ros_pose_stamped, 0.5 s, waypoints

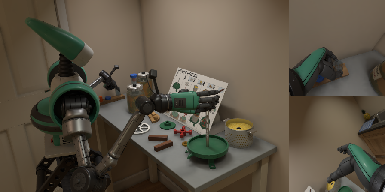R 468 -426 411, 80 58 -15, 59 -81 7, 96, tips 15 -12 123, 21 106 124, 4 106 125, -13 107 122, -28 104 102. L 372 694 75, 54 15 -83, 26 -97 -1, 20, tips 15 -22 125, 16 -71 126, 6 -44 74, -10 -40 66, -21 -39 60. Base. Camera 1 -1362 820, 25 90 -36, 95 -30 -8
right_pose: {position: {x: 0.4683, y: -0.4257, z: 0.4115}, orientation: {x: -0.714, y: -0.256, z: -0.627, w: 0.179}}
right_gripper: {position: 0.0960}
right_thumb: {thumb_x: 0.0150, thumb_y: -0.0120, thumb_z: 0.1231}
right_index: {index_x: 0.0211, index_y: 0.1057, index_z: 0.1242}
right_middle: {middle_x: 0.0040, middle_y: 0.1063, middle_z: 0.1253}
right_ring: {ring_x: -0.0125, ring_y: 0.1067, ring_z: 0.1216}
right_little: {little_x: -0.0281, little_y: 0.1044, little_z: 0.1022}
left_pose: {position: {x: 0.3723, y: 0.6942, z: 0.0754}, orientation: {x: -0.948, y: -0.122, z: -0.292, w: 0.041}}
left_gripper: {position: 0.0201}
left_thumb: {thumb_x: 0.0154, thumb_y: -0.0224, thumb_z: 0.1245}
left_index: {index_x: 0.0155, index_y: -0.0714, index_z: 0.1258}
left_middle: {middle_x: 0.0060, middle_y: -0.0436, middle_z: 0.0741}
left_ring: {ring_x: -0.0097, ring_y: -0.0401, ring_z: 0.0662}
left_little: {little_x: -0.0214, little_y: -0.0391, little_z: 0.0597}
base: {forward: 0.0000, left: 0.0000, turn_left: 0.000}

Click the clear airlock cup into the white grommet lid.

right_pose: {position: {x: 0.4683, y: -0.4259, z: 0.4114}, orientation: {x: -0.714, y: -0.256, z: -0.627, w: 0.179}}
left_pose: {position: {x: 0.3723, y: 0.6942, z: 0.0873}, orientation: {x: -0.948, y: -0.122, z: -0.292, w: 0.041}}
left_gripper: {position: 0.0036}
left_thumb: {thumb_x: 0.0154, thumb_y: -0.0336, thumb_z: 0.1217}
left_index: {index_x: 0.0164, index_y: -0.0594, index_z: 0.1230}
left_middle: {middle_x: 0.0060, middle_y: -0.0436, middle_z: 0.0711}
left_ring: {ring_x: -0.0097, ring_y: -0.0401, ring_z: 0.0632}
left_little: {little_x: -0.0204, little_y: -0.0391, little_z: 0.0567}
base: {forward: 0.0000, left: 0.0001, turn_left: 0.000}
